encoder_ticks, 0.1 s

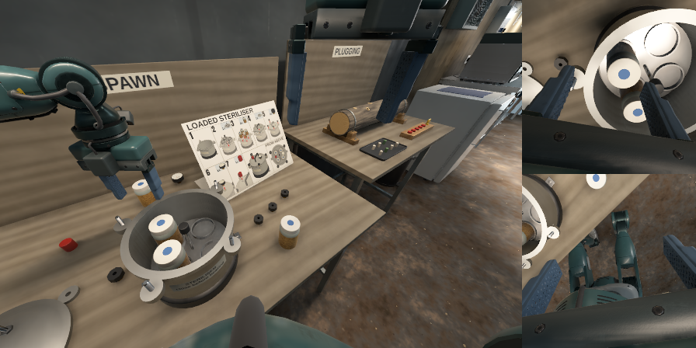R joints 152 31 -110 98 -37 99 -118, 333 -116 402, 0 0 -100, 0 -100 0, 110. L joints 124 56 -109 113 -69 92 -129, 399 241 218, -1 0 -100, -6 -100 0, 72. Torso joints 292. Base. Camera 116 -4 474, 80 -4 -61, -5 -100 0
3778,2396,801,3165,1628,3174,709,110,3460,2682,811,3332,1268,3097,579,72,292,0,0,2048

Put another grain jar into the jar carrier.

3778,2396,801,3163,1629,3175,709,110,3436,2668,786,3201,1234,3098,503,72,291,0,0,2048
